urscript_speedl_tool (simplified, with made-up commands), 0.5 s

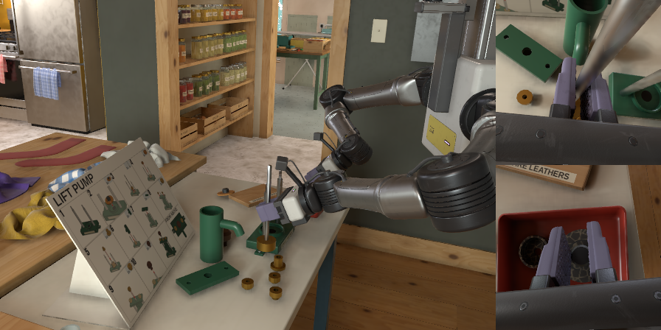R 220 545 1428, -70 66 28, 37 0 93, 20. L 52 466 998, -82 45 34, 38 0 93, 9. Base. Camera 617, 1 33 94, 100 -3 0

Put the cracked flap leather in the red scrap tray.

right: speedl(in_tool([-0.052, -0.002, 0.039, 0.00, 0.00, 0.00]), a=5)
right: rq_move(254)
left: speedl(in_tool([0.000, 0.000, 0.000, 0.00, 0.00, 0.00]), a=5)
left: rq_move(255)
set_base([0.000, 0.000, 0.000])
